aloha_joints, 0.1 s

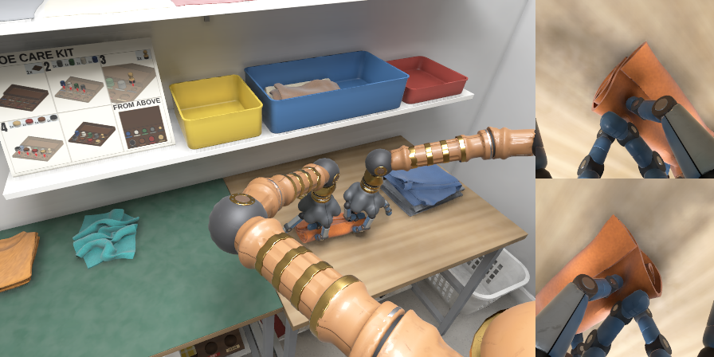R joints 25 85 -110 84 82 -64 -118, 761 -64 39, 11 5 -99, -99 0 -11, 17, tips 0 -17 181, 139 0 161, -3 19 182, 22 0 137. L joints 26 84 -109 83 82 -65 -120, 770 79 40, 10 -5 -99, 99 0 10, 14, tips 0 16 181, 139 0 161, 0 -18 181, 22 0 137. Torso joints 343. Base. Camera 79 498 920, 73 -26 -64, -33 -94 1
[0.461, 1.471, -1.897, 1.453, 1.433, -1.135, -2.099, 0.07, 0.000, 0.016, 0.181, 0.139, 0.000, 0.161, 0.000, -0.018, 0.181, 0.022, 0.000, 0.137, 0.442, 1.487, -1.919, 1.474, 1.438, -1.115, -2.058, 0.08, 0.000, -0.017, 0.181, 0.139, 0.000, 0.161, -0.003, 0.019, 0.182, 0.022, 0.000, 0.137, 0.343, 0.000, 0.000, 0.000]

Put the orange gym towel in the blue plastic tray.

[0.473, 1.490, -1.878, 1.476, 1.447, -1.158, -2.096, 0.00, 0.000, 0.012, 0.179, 0.139, 0.000, 0.161, 0.000, -0.013, 0.179, 0.023, 0.000, 0.137, 0.450, 1.505, -1.899, 1.492, 1.454, -1.140, -2.059, 0.01, 0.000, -0.012, 0.179, 0.139, 0.000, 0.161, 0.000, 0.013, 0.179, 0.022, 0.000, 0.138, 0.343, 0.000, 0.000, 0.000]
